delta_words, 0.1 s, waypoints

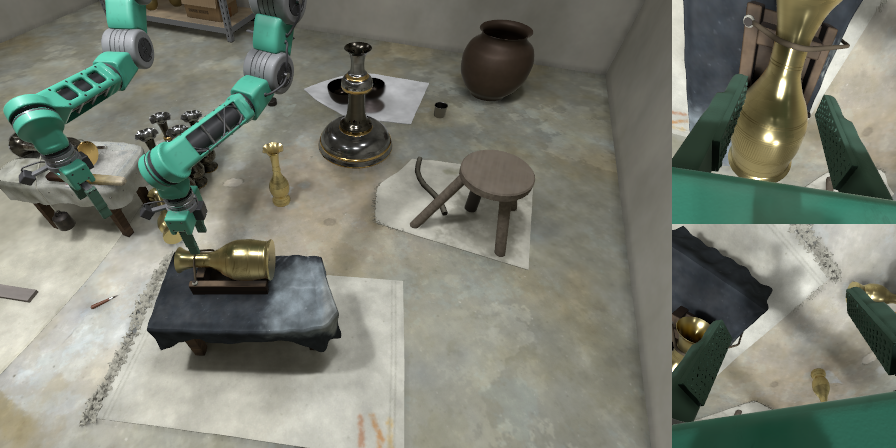R -622 664 678, 0 100 0, -80 0 60, 104. L -358 735 610, 0 100 0, 0 0 100, 60. Base. Camera 1168, -1 74 67, 100 1 0

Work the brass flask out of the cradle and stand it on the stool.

R up 1 L down 30 tipaway 0 B500500500
